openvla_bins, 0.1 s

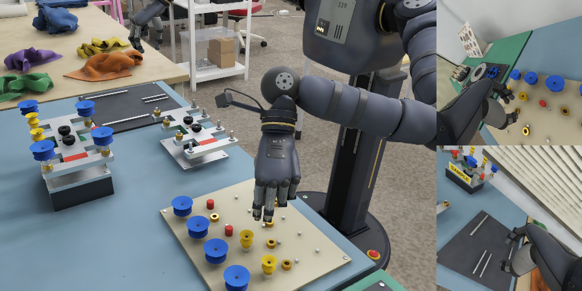R -217 -307 1203, 0 85 52, -87 25 -42, 37, tips 15 21 124, 24 72 125, 6 73 125, -10 40 66, -21 39 59. L 82 112 706, -2 85 52, 11 -51 85, 26, tips 15 -26 125, 24 -68 126, 7 -67 125, -10 -41 66, -22 -39 59. Base. Camera 547, 1 -85 -52

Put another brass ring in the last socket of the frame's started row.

128 128 128 128 128 128 98 128 128 128 128 128 128 128 128 128 128 128 128 128 128 128 136 140 120 127 116 121 69 128 128 128 128 128 128 128 128 128 128 128 128 128 128 128 128 128 128
